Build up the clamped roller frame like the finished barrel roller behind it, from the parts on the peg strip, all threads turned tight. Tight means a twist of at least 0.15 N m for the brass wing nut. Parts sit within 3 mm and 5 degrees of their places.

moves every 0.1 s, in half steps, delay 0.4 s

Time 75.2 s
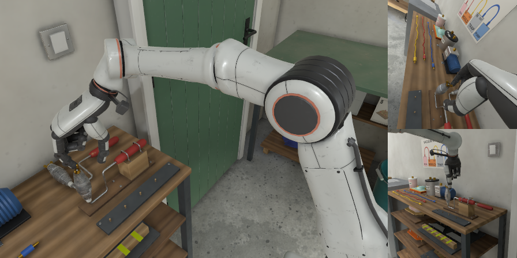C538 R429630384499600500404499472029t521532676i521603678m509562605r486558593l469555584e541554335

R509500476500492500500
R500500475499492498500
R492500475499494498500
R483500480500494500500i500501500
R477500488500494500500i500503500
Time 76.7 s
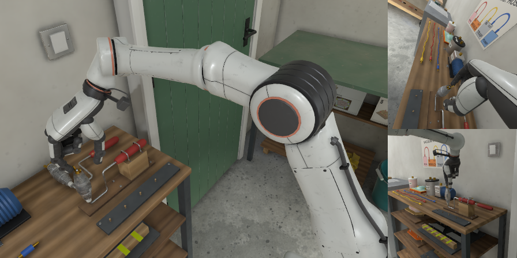C538 R427630383499600500410499456030t521532676i521606678m509562605r486558593l469555584e536558339

R525500492500494500500i500494499
R521498485500494500500i501493499
R514498477499494498500i502493500
R506500471499494498500i501495500
R495500472499494498500
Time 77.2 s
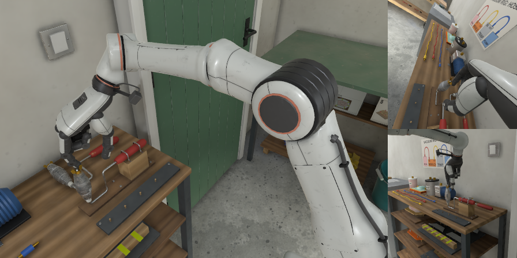C538 R432630385499600501412499452030t521532676i520605678m509562605r486558593l469555584e538557340

R488500476499492498500
R480500483498492501500i500503501
R476500491498494501500i500504501
R476500503500494500500i500506501
R478498511
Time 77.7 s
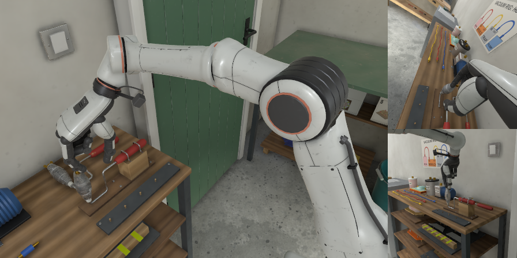C538 R432630380499600501415500448026t521532676i522596677m509562605r486558593l469555584e539556338

R485498513500496500500i499505500
R491498511i498504500
R490500503
R489504491
R488504483i499500500
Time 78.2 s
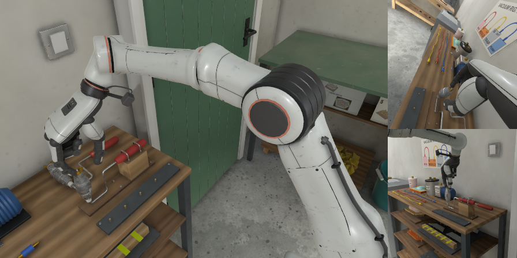C538 R426631381500600500418500443028t521532676i522602678m509562605r486558593l469555584e533561341

R488502483i500498500
R495500489
hold
R502498499
hold
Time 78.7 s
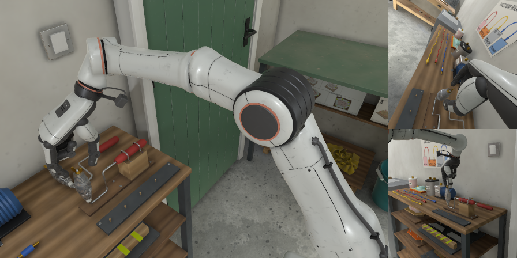C538 R422632378500600500418500443029t521532676i521603678m509562605r486558593l469555584e531562341

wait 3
Rt500504500i500494500
hold
Rt500504500i500494500
Rt500503500i500494499
Rt500503500i500494499
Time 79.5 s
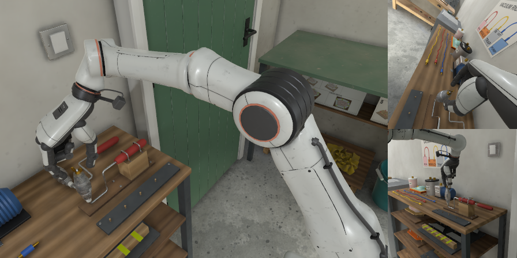C538 R422632378500600500418500443027t521533676i521601678m509562605r486558593l469555584e531562341

Rt500503500i500494500
Rt500504500
Rt500504500i500496500
Rt499504500i500494500
Rt499504500
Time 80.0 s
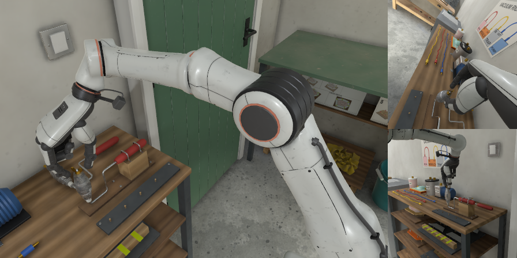C538 R422632378500600500418500443017t522538676i522592678m509562605r486558593l469555584e531562341

Rt500504500i501495500
Rt501504500i501494500
Rt500504500
Rt500504500
Rt500504500i500500499
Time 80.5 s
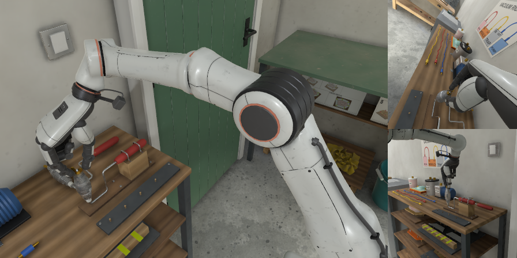C538 R422632378500600500418500443006t521545676i523584678m509562605r486558593l469555584e531562341

Rt500504500
Rt500502500i500495499
Rt500505498i501490498m500500497r500500498l501501498
Rt501505498m500499495r500500496l501501496
Rt501506498i501491497r500500496
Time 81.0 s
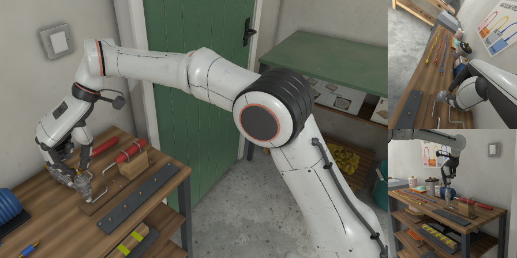C538 R422632378499600500418500443001t521549677i523582678m509562605r486558593l469555584e531562341

R504498501500512500500t502508498i502490497m500500495r500500496l501501496
R504498501500534500500t502509498i502489497m500500495r500500496l501501497
R504498501500554500500t502511497i502488496r500501496l501501497
R504498501503564501500t502512496i502486495m500500496r500501496l500501497
R504498501503566501500t503514496i502484494m500500496r500501496l500501497
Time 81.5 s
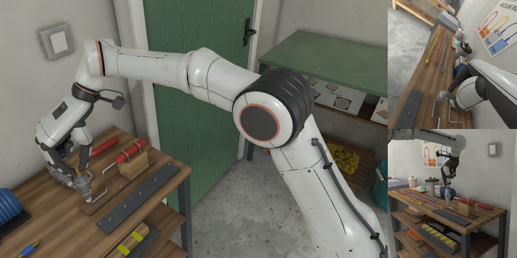C538 R422632378500600500414500449000t521550676i523580678m509562599r486558588l470557579e531561341

R504498501503564501500m500500496r500501496l500501497
R504498501503558501500m500500496r499501496l500501497
R504498501503552501500t505513496m500501496
R504498499502552499500r499502498l500501498
R504498499502552499500
